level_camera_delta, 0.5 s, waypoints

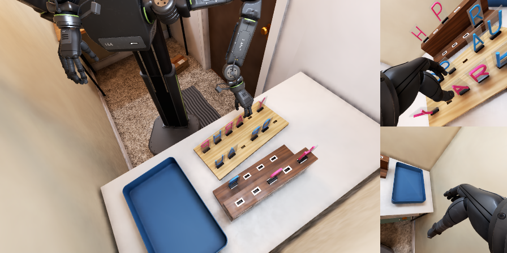R -362 348 459, 0 100 0, -12 0 -99, 81, tips 13 -10 103, 18 89 104, 3 90 105, -11 90 102, -24 88 86. L 143 728 523, 0 100 0, -59 0 81, 40, tips 13 -13 104, 20 -66 105, 6 -65 105, -8 -33 55, -18 -33 50. Base. Camera 865, -12 84 53, 99 14 0

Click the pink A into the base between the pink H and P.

L501502499t500500500i500500500m500500500r500500499l500500500 B500500500
